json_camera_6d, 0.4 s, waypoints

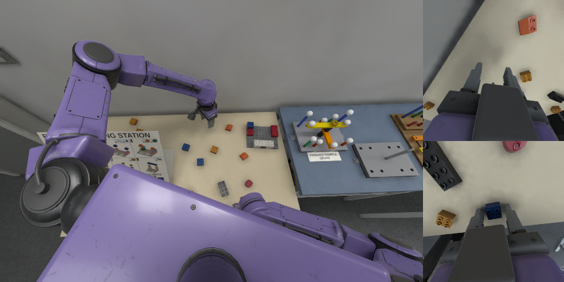R 129 292 676, 0 43 90, 100 -7 3, 50. L -20 -98 797, 0 43 90, 58 74 -35, 50. Base. Head 20 64. Camera 757, 0 -43 -90
{"right": {"position": [0.129, 0.292, 0.676], "rotation": [-0.081, -0.900, 0.429, 0.997, -0.074, 0.033], "gripper": 0.050}, "left": {"position": [-0.020, -0.098, 0.797], "rotation": [0.816, -0.522, 0.249, 0.579, 0.736, -0.352], "gripper": 0.050}, "base": [0.000, 0.000, 0.000], "head": [0.351, 1.122]}

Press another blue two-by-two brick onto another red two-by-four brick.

{"right": {"position": [0.129, 0.293, 0.677], "rotation": [-0.075, -0.901, 0.428, 0.997, -0.069, 0.031], "gripper": 0.020}, "left": {"position": [-0.021, -0.097, 0.797], "rotation": [0.816, -0.522, 0.249, 0.579, 0.735, -0.352], "gripper": 0.050}, "base": [0.000, 0.000, 0.000], "head": [0.335, 1.117]}
